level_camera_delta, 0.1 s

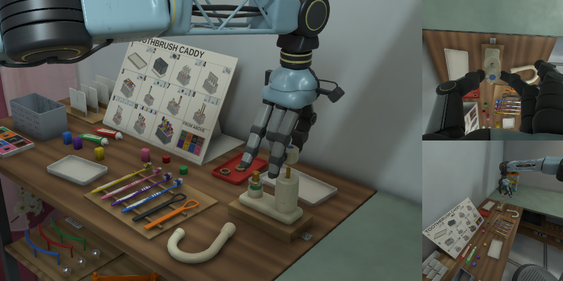R 159 487 974, 0 100 0, -67 0 -75, 28, tips 0 -27 175, 30 95 176, 0 24 177, -30 103 173. Camera 683, 0 44 90, 100 0 0

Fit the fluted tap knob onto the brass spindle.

R500503500500500500485t500531486i500500500m500454475r500505497
